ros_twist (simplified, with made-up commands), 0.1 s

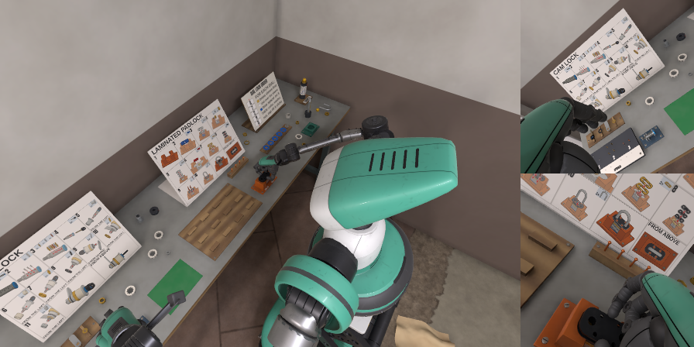R 500 -257 45, 2 15 -99, 100 2 2, 15, tips 18 25 107, 17 67 108, 7 44 64, -10 42 57, -22 41 52. L 328 498 381, 0 0 -100, -100 0 0, 96, tips 15 12 123, 21 -106 124, 4 -106 125, -13 -107 122, -28 -104 102. Base. Camera 12 469 1127, 37 -52 -77, -82 -57 0

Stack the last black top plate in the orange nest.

right_twist: {linear: {x: 0.004, y: 0.002, z: -0.015}, angular: {x: 0.06, y: -0.01, z: 0.04}}
right_gripper: {position: 0.001}
right_thumb: {thumb_x: 0.000, thumb_y: 0.000, thumb_z: 0.000}
right_index: {index_x: 0.000, index_y: 0.000, index_z: 0.000}
right_middle: {middle_x: 0.000, middle_y: 0.000, middle_z: 0.000}
right_ring: {ring_x: 0.000, ring_y: 0.000, ring_z: 0.000}
right_little: {little_x: 0.000, little_y: 0.000, little_z: 0.000}
left_twist: {linear: {x: 0.000, y: 0.000, z: 0.000}, angular: {x: 0.00, y: 0.00, z: 0.00}}
left_gripper: {position: 0.096}
left_thumb: {thumb_x: 0.000, thumb_y: 0.000, thumb_z: 0.000}
left_index: {index_x: 0.000, index_y: 0.000, index_z: 0.000}
left_middle: {middle_x: 0.000, middle_y: 0.000, middle_z: 0.000}
left_ring: {ring_x: 0.000, ring_y: 0.000, ring_z: 0.000}
left_little: {little_x: 0.000, little_y: 0.000, little_z: 0.000}
cmd_vel: {linear: {x: 0.000, y: 0.000}, angular: {z: 0.00}}
